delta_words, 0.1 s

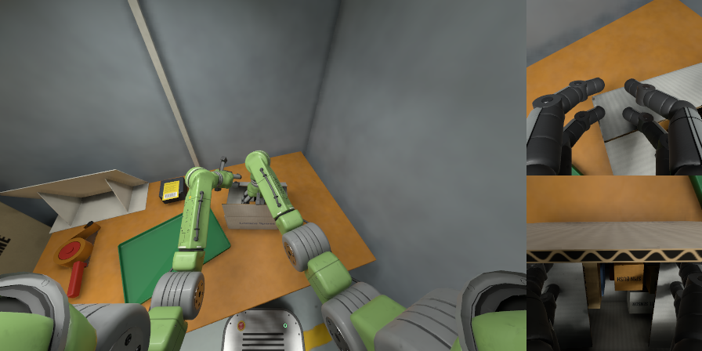R -18 677 431, 0 100 -6, -100 0 0, 126, tips 18 -74 146, 18 74 147, -18 74 146, -18 -75 146. L -140 611 535, 25 71 66, 94 -1 -35, 21, tips 18 18 147, 18 -19 147, -18 -18 147, -18 18 146. Base. Head 0 48. Camera 809, 0 74 67, 100 0 0

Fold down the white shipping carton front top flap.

R down 3 tipaway 0t500500500i500500500m500496502r500504502 L down 30 near 10 tipnear 11 tipleft 4 close 1t500501501i500500499m500500499r500501501 B500500500
